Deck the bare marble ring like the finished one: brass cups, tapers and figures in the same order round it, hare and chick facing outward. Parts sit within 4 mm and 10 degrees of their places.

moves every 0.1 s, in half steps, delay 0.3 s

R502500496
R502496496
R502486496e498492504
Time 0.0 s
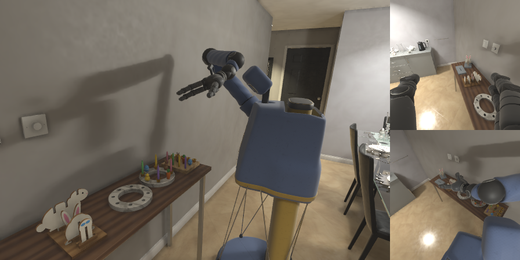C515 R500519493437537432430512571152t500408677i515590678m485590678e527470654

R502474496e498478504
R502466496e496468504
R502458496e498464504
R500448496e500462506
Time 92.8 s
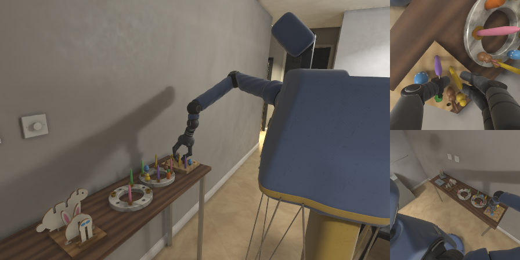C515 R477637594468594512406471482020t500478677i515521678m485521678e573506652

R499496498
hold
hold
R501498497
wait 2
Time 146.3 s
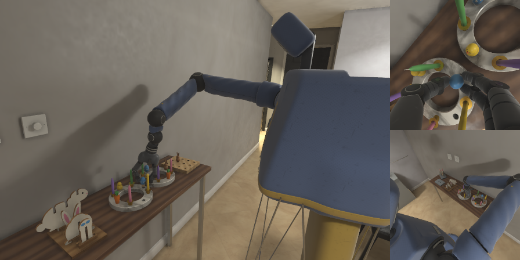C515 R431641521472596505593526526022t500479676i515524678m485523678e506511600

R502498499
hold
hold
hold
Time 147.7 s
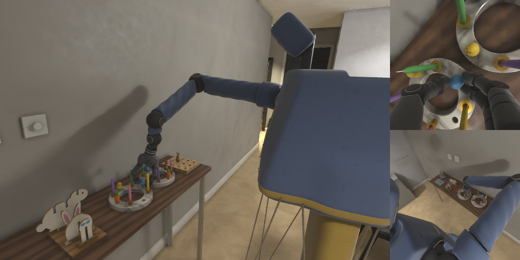C515 R431643521472596505593526526022t500479676i515524678m485523678e505512599

Ri500495499m500495499
hold
Rt500503499i500496499m500497499
Rt500501500i500499500m500499500
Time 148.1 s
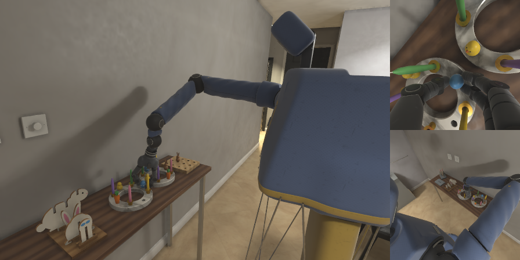C515 R431646521472596505593526526022t500479676i515524678m485523678e505513599

Rt500499500i500501500m500501500
Rt500498500i500502500m500502500
Rt500497500i500504500m500504500
Rt500496500i500504500m500504500
Rt500491500i500508500m500509500
Rt500492500i500505500m500510500
Rt500494500i500503500m500510500
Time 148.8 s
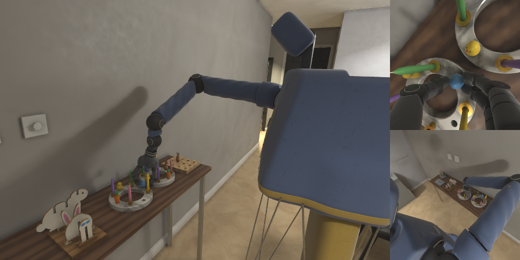C515 R431646521472596505593526526026t500476676i515526678m485525678e505513599

Rm500509501
R502496499m500508501
R502482499
R502464496m500506502
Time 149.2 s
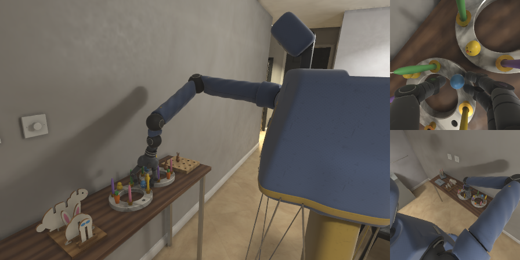C515 R431645521472596505593526526041t500468677i515532678m485531677e505513599

R501438497m500497501
R502418499m500494500
R503404501
R504400507e521438510
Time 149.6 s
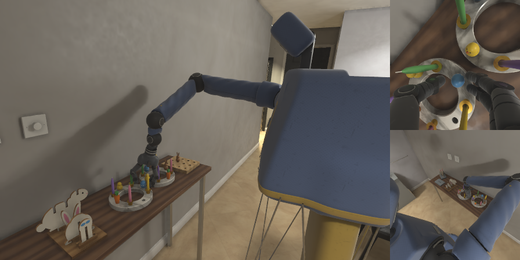C515 R431642521472596505593526526045t500467677i515532678m485538678e505511599

R513404523e533440524
R522414541499498498500e546450541
R532432563499496498500
R536448577500494500500
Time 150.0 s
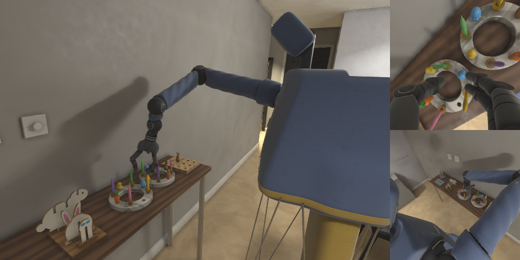C515 R432619523472596505593526526043t500467677i515532678m485533678e512495603

R540464584501492502500
R543476587504492502500
R544484589506494501500e571494561
R543490587507494500500e569494555
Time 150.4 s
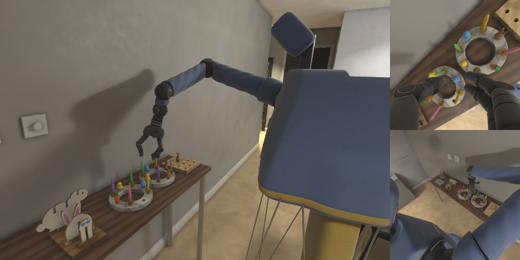C515 R438607536471596504592526528043t500467677i515532678m485533678e523489614

R542500587508492497500e568502553
R542508590507492496500e567512552
R542514590507492496500e564516547
R543520587507492496500e566516545
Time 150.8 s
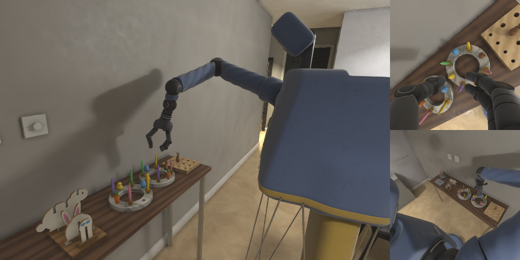C515 R447603556470595506590527534043t500467677i515532678m485532678e539487628

R541526585506492494500
R541528585502494492500
R541534585497496488500
R539536585494494487500e557526532
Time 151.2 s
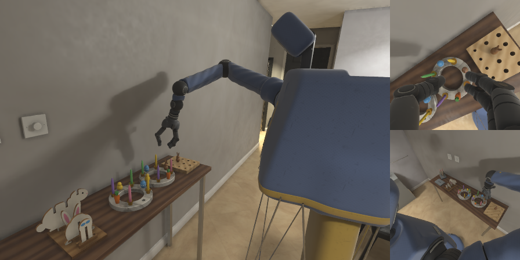C515 R456607577472596508588522542043t500467677i515532678m485533678e554489639

R538536583491494487500
R536536577490496485500
R529534562490496485500
R521530546491494489500
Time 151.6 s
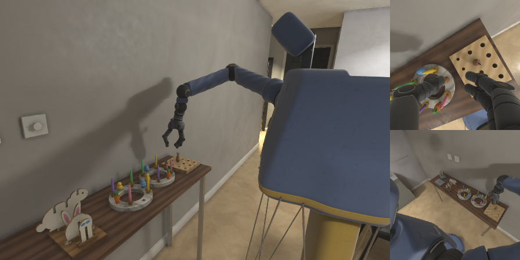C515 R465615596479598505588516546043t500467677i515532678m485532678e568495648

R513528523496496493500
R506522506
R501510497
R501502497
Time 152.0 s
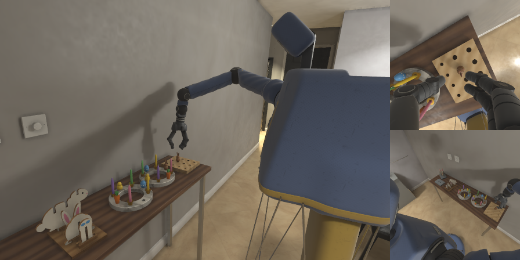C515 R472623611489599496587511548043t500467677i515532678m485532678e576500652

hold
hold
R501510494t500504500i500496500m500496500
R500528493t500505500i500495500m500495500e490514499
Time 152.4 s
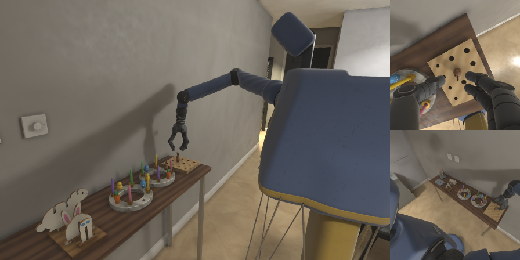C515 R472627612491599496587510549043t500467677i515532678m485532678e575502652

R499548496t500505500i500495500m500495500e484522498
R501558497t500502500i500499500m500498500e486532500
R503554498t500505499i500497499m500496499e488534500
R503542498t500501500i500499500m500499500e490526499
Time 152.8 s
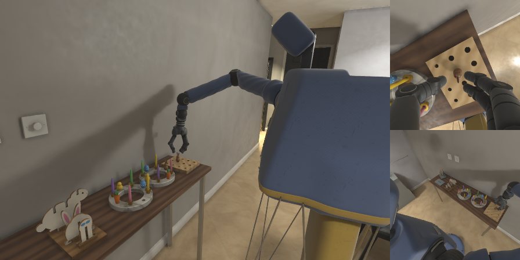C515 R472631612491599496587510549035t500471677i515529678m485529678e574503652

R502530496t500504499i500497499m500497499
R501520497t500498500i500500501m500500501
R501510497
Rt500498501
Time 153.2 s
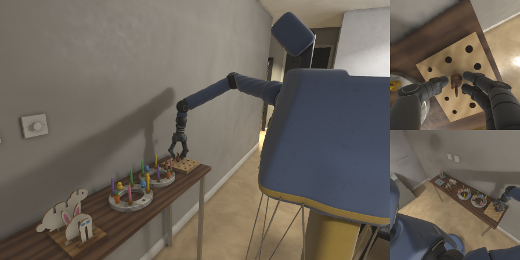C515 R472644612491600496587510549029t500474676i515526678m485526678e571509651

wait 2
Rt500504500i500495500m500494500
Rt500505500i500494500
Rt500505500i500494500m500493500
Rt500505500i500494500m500493500
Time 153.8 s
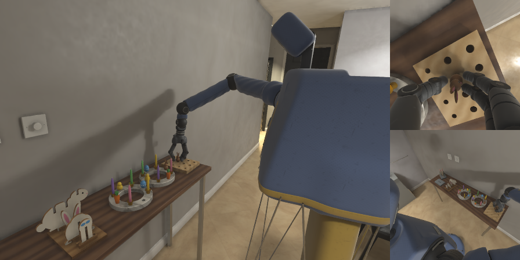C515 R472646612491599496587510548031t500473677i515526678m485526679e570511651

Rt500501500i500494500m500498500
Rt500503499i500498499m500497499
Rt500506498i500497498m500496498
Rt500507497
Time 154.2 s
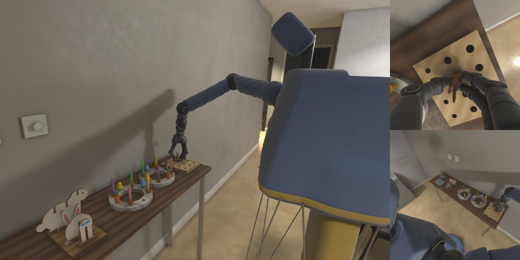C515 R472646612491599496587510548021t500477677i515521679m485520679e570511651

R501494497t500506498
R501484497t500505498
R501472497
R501454497
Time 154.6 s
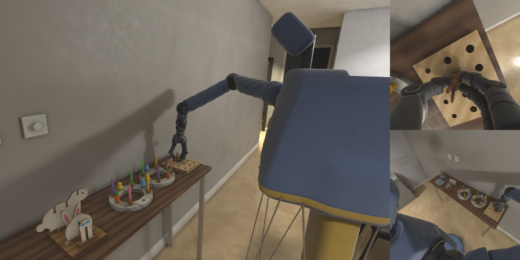C515 R472646612491599496587510548019t500477677i515520678m485519679e570511651

R502438496
R498424487500504500500
R494416473500508500500t500505498e501464494
R486416449505516504500t500506498i500496499m500496498e487458487
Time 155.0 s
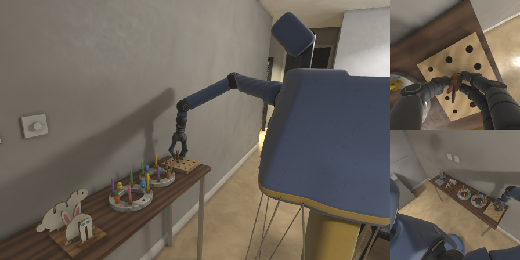C515 R472640612490599496587510548020t500478677i515520678m485519679e572508652

R482426428510524508500m500495498e472466483
R480438415509530513500e465474480
R480444411507532517500e464474478
R479454406504536521500e459482477
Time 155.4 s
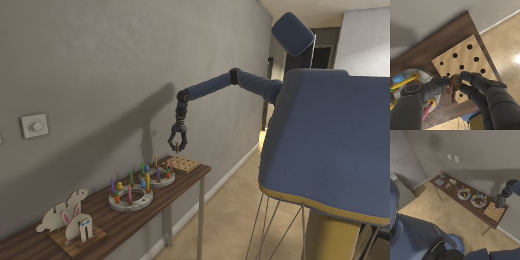C515 R471623606488599498590512542019t500478677i515520678m485519678e573500650

R475462404498542523500e456486476
R474470402490544518500
R473474400486542512500
R473482400483538507500e437498462
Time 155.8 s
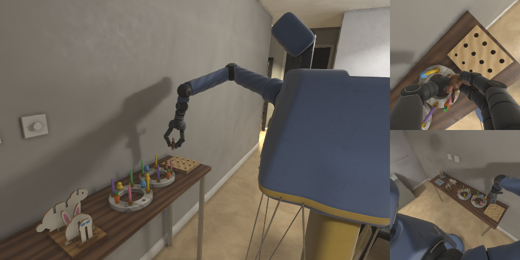C515 R465611587476597508596522519019t500478677i515520678m485519678e564493645

R472486399482538505500e435498459
R474490398483536504500e433502456
R474494398483534504500e433506453
R474496398485532503500e434506450
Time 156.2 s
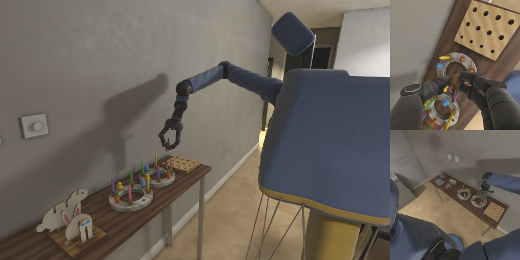C515 R459606565469595508594532486019t500478677i515520678m485519678e550491637

R472496399485530503500e433508446
R472502399487530502500
R472502399486532497500
R472504399489534490500
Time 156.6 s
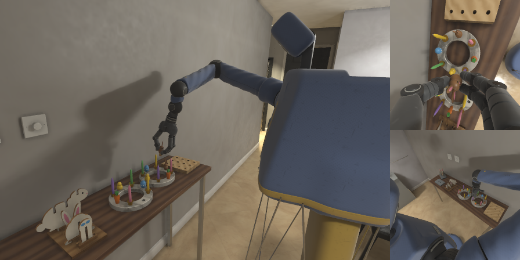C515 R453604543469595504585530457019t500478677i515520678m485519678e534490625

R471506397492538484500
R471512404497540478500e413528392
R472516410502540475500e416528383
R476534415505536478500e428502375
